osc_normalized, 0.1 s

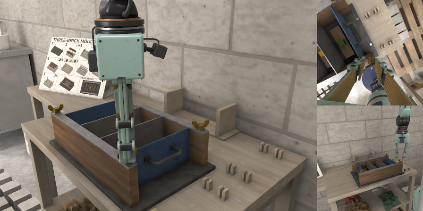R 499 -195 155, 0 0 -100, -66 -75 0, 34. Base. Camera 163 -610 448, 68 65 -35, 69 -73 -2

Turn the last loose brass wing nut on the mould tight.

[-0.002, -0.016, 0.118, 0.000, 0.000, 0.000, 0.61, 0.000, 0.000, 0.000]
